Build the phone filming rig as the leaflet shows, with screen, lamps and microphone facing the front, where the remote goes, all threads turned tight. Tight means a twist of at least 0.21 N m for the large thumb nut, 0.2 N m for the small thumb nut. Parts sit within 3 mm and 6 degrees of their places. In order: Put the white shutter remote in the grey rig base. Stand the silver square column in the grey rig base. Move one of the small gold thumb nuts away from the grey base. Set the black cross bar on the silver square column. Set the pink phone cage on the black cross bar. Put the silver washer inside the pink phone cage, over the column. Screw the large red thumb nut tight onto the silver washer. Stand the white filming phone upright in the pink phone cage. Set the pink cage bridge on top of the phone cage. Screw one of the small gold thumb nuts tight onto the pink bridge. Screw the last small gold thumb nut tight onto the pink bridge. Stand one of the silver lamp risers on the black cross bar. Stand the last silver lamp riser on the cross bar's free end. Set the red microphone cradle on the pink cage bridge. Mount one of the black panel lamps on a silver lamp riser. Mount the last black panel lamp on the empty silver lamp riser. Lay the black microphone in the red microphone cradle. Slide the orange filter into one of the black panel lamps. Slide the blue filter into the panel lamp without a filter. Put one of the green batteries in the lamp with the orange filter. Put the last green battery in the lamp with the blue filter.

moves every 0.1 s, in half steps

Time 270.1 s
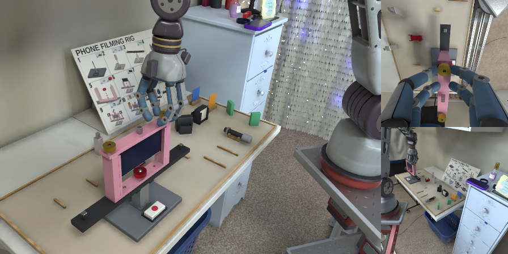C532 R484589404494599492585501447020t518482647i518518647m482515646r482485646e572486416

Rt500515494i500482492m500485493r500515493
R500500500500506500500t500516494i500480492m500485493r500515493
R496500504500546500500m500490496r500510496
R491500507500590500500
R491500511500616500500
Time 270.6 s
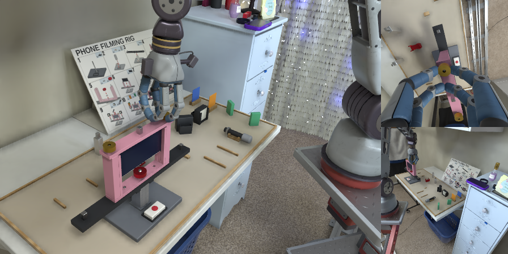C532 R483590405491599494566501425018t518483647i518517646m482506642r482494642e573486416

R495500514500620500500m500494497r500506497
R497500516500622500500
R501500516500624500500
R505500514500624500500t501514494i500482493m500495498r500505498
R507500513500622500500
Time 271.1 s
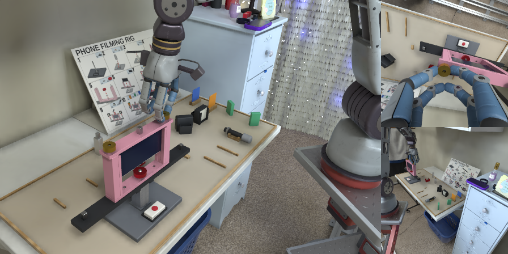C532 R482590410489599504467500406018t518483647i518517646m482506642r482494642e573486415

R509500511500622500500
R513500509500624500500
R516500505500624500500
R516500503500624500500
R516498499500622500500
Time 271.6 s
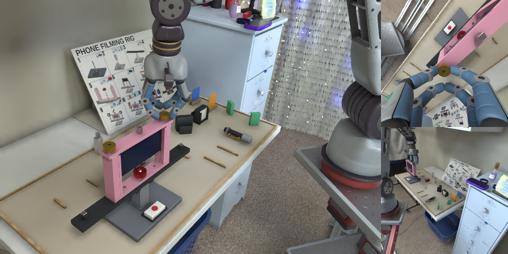C532 R486590413498599511401499483018t518483647i518517646m482506642r482494642e572486415

R516498495500622500500
R515500491500622500500
R513500489498624500500
R511500487498624500500
R509500485500624500500
